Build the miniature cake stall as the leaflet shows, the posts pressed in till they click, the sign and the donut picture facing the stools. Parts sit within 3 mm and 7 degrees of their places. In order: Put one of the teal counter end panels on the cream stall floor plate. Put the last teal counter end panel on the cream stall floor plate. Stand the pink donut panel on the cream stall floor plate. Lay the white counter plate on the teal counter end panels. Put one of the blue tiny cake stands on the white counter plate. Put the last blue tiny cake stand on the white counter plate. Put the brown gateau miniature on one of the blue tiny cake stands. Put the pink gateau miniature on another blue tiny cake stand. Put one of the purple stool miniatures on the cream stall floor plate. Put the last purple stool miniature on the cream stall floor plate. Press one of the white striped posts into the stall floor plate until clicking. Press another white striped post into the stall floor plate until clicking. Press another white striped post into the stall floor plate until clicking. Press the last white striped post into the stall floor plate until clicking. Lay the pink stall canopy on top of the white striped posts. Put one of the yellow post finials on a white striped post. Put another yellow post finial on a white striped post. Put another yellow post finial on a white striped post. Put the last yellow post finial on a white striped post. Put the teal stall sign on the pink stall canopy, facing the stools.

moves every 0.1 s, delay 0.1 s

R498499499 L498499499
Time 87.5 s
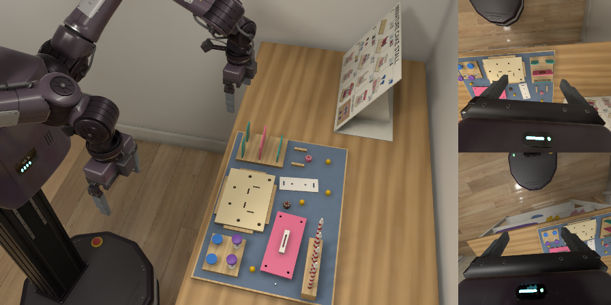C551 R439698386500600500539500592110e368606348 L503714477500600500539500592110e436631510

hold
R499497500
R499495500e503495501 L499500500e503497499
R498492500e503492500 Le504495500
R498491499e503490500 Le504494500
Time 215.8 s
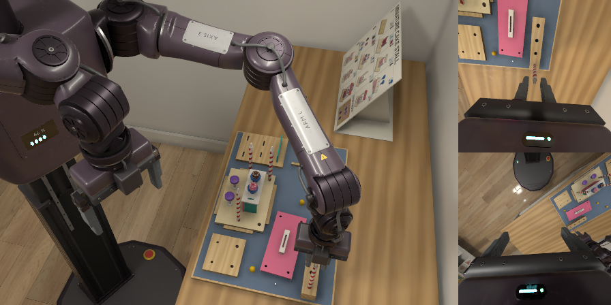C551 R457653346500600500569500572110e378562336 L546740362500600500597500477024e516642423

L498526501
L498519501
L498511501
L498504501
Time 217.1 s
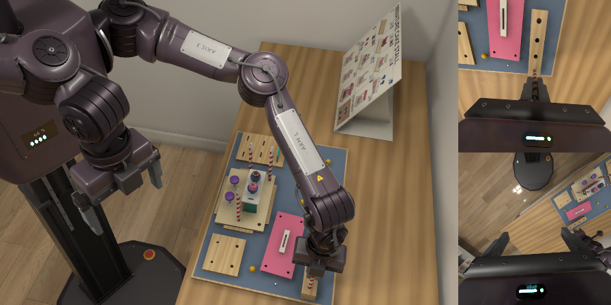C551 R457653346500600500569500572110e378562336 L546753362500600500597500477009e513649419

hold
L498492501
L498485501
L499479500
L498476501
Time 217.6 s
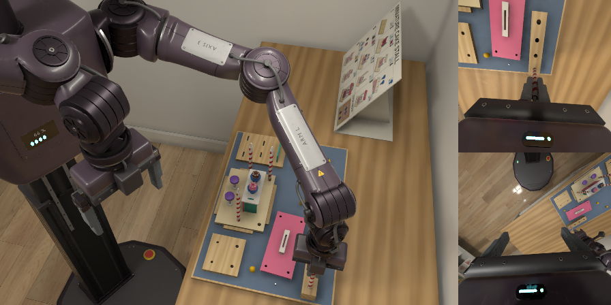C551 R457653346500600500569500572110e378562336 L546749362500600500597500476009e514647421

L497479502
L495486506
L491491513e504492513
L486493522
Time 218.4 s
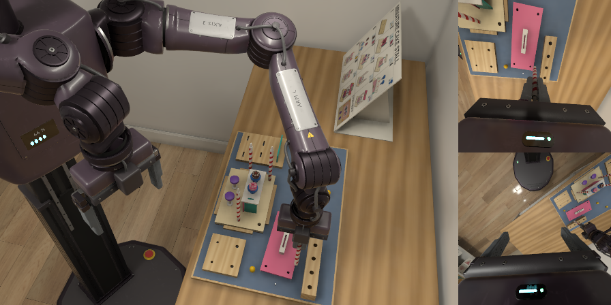C551 R457653346500600500569500572110e378561336 L536741377501600500597499477009e518641440

L474501539
L474501539
L475503539e493495534
L476505539
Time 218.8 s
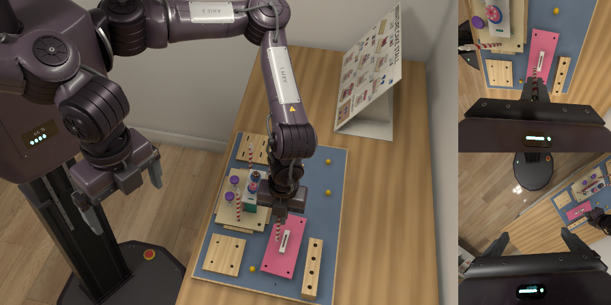C551 R457653346500600500569500572110e378561336 L526742395501600500597499477009e516640459

L478507534
L481509528
L487510519
L493509510
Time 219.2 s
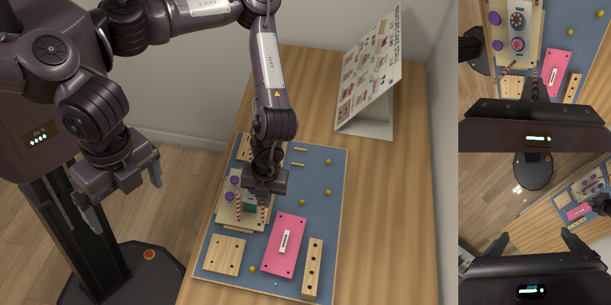C551 R457653346500600500569500572110e378562336 L517745409500600500597500477009e512639472

L497507503
L498505501
L499502500
L499500500
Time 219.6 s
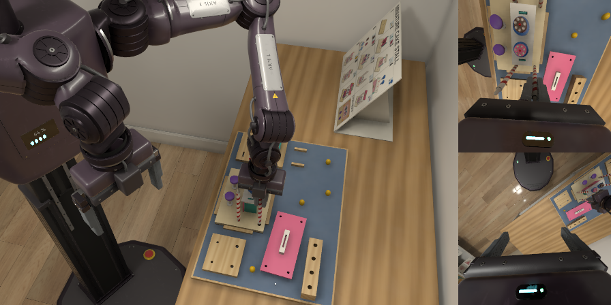C551 R457653346500600500569500572110e378562336 L516749410500600500597500477009e511640473

hold
hold
L498500500
L498502500
L499503500
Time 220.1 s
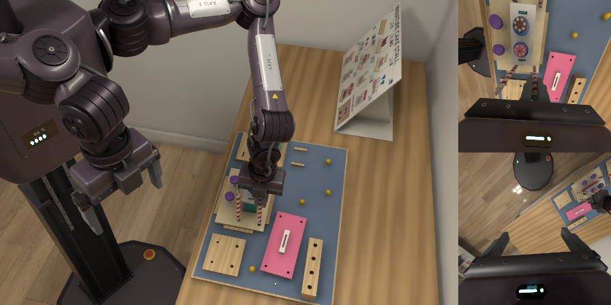C551 R457653346500600500569500572110e378562336 L516749410500600500597500477009e511640473

L499503500
L498503500
L498503500
hold
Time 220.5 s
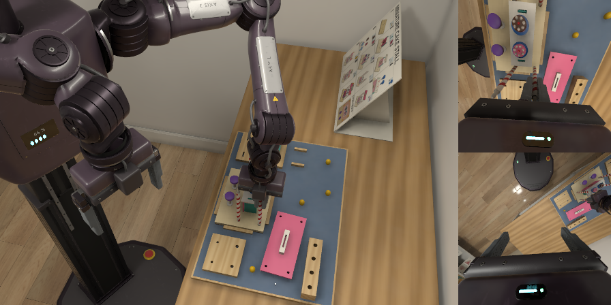C551 R457653346500600500569500572110e378562336 L516751410500600500597500476009e512641473

hold
hold
L499501500
L499503500
hold
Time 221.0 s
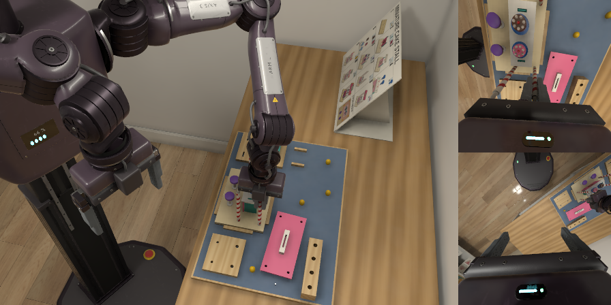C551 R457653346500600500569500572110e378562336 L516752410500600500597500477009e512641472

L499502500
L498502500
L498504500
L499505501
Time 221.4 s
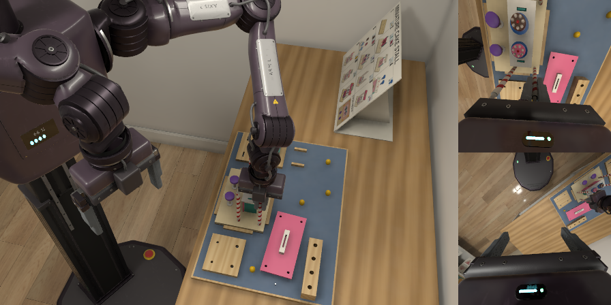C551 R457653346500600500569500572110e378562336 L516752410500600500597500477009e512641472

L499507501
hold
hold
L499502501
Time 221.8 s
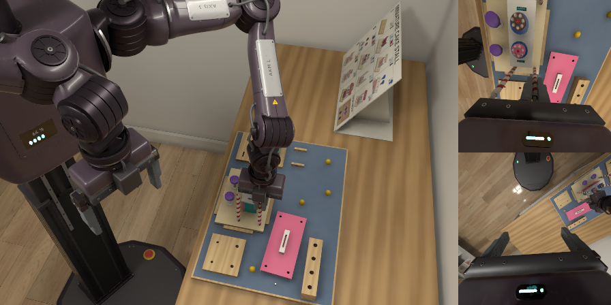C551 R457653346500600500569500572110e378562336 L516753410500600500597500476009e512641471

L499498501
hold
L498497500
hold
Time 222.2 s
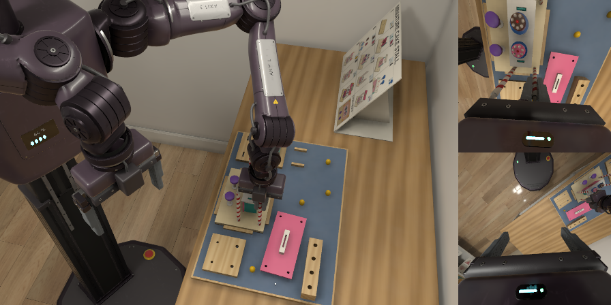C551 R457653346500600500569500572110e378562336 L516752410500600500597500476009e512641472

hold
hold
L499500500
L499501500501500500512
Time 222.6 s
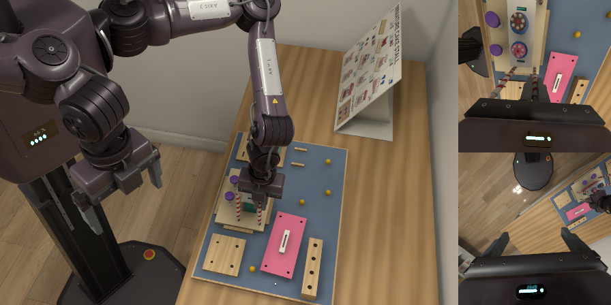C551 R457653346500600500569500572110e378562336 L516752410500600500597500476009e512641472

hold
L499499501500500500500
hold
hold
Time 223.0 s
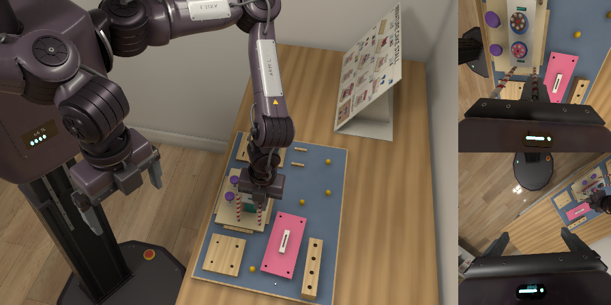C551 R457653346500600500569500572110e378562336 L516753410500600500597500476009e512641472

L498499500
hold
hold
hold
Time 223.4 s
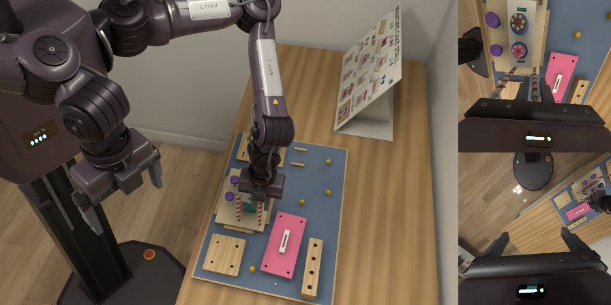C551 R457653346500600500569500572110e378562336 L516752410500600500597500476021e512641472

L499493500
L499486500
L499476500
L498468500
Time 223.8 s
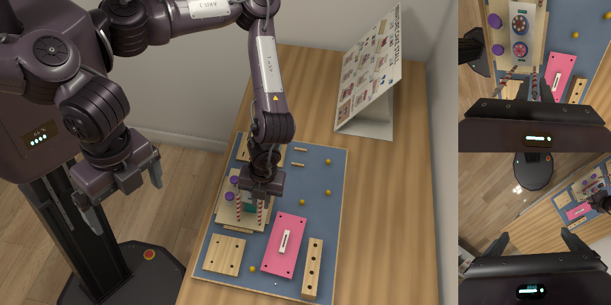C551 R457653346500600500569500572110e378562336 L516748410500600500597500476021e511641473

L498467500
L499470500
L499477499
L498485498
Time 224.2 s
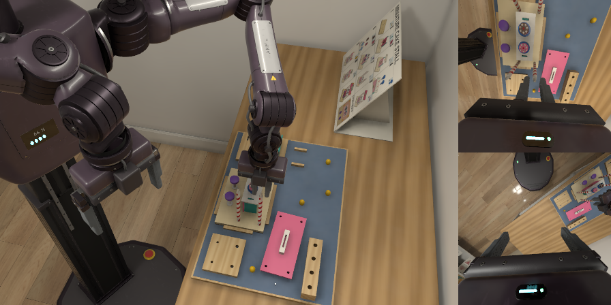C551 R457653346500600500569500572110e378562336 L516735410500600500597500476021e510637477

L497491491e505496491
L498497484500502500506
L508504477500503500500
L517513474500503500507
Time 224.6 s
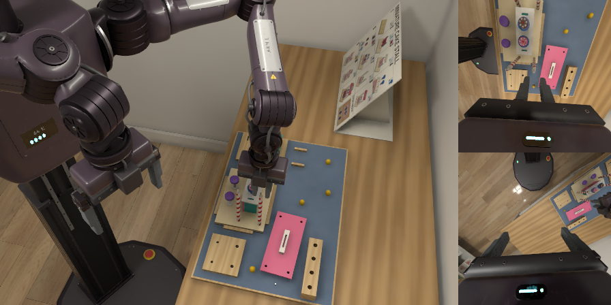C551 R457653346500600500569500572110e378561336 L517732405500600500597500475021e511635475

L526522477500503500500
L529529483500503500500
L525533490
L519534495500502499500e504511477
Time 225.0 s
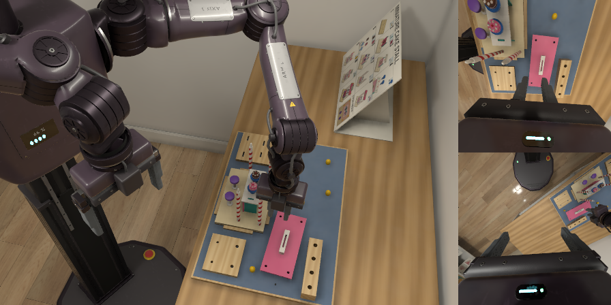C551 R457653346500600500569500572110e378561336 L528743396499600500596501471028e516639462

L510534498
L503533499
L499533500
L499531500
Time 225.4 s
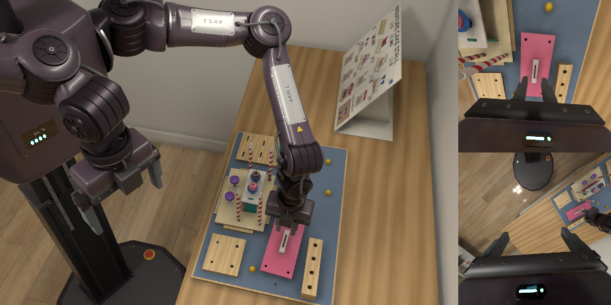C551 R457653346500600500569500572110e378561336 L533759395500600501595501469028e516645454

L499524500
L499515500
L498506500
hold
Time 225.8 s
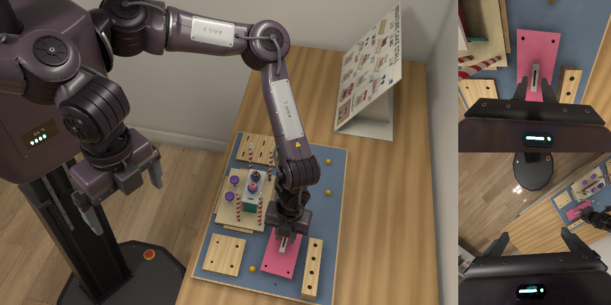C551 R457653346500600500569500572110e378561336 L533769395500600500595500469028e516651450

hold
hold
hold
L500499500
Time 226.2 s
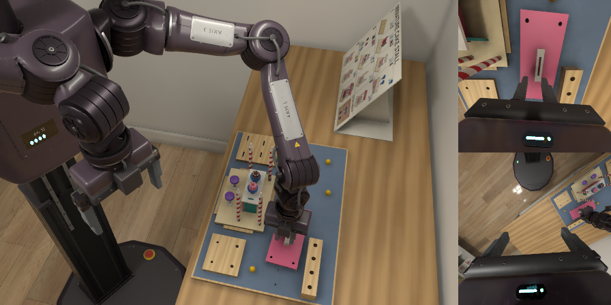C551 R457653346500600500569500572110e378561336 L532768395500600500595500469028e516651450

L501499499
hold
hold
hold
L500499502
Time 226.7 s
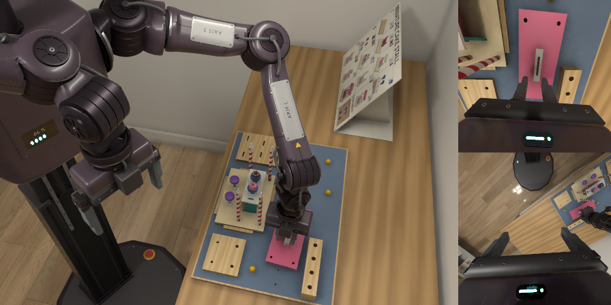C551 R457653346500600500569500572110e378562336 L533769395500600500595500469028e516651449

L502499504
L503499506
L503499505
L501499503
